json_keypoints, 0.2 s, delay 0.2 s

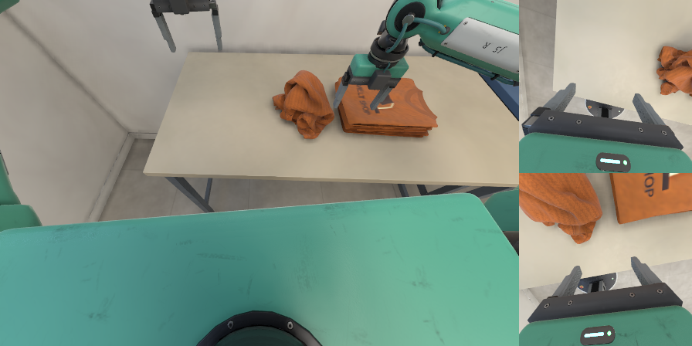R 493 -310 193, -1 0 -100, -15 -99 0, 95. L 626 117 296, 0 0 -100, 0 -100 0, 110. Base. Head -5 63. Camera 118 -6 544, 45 -4 -89, -8 -100 0
{"right": {"points": [493.8, -310.2, 313.1, 501.5, -253.4, 193.0, 484.6, -367.2, 193.3]}, "left": {"points": [626.0, 116.9, 415.8, 625.8, 52.2, 295.7, 625.7, 182.2, 296.0]}, "base": [0.0, 0.0, 0.000], "head": [-0.081, 1.100]}

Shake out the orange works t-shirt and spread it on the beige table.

{"right": {"points": [515.2, -288.0, 278.0, 535.0, -240.4, 157.8, 494.8, -336.3, 158.2]}, "left": {"points": [625.8, 117.2, 415.8, 625.8, 52.3, 295.8, 625.6, 182.3, 295.9]}}
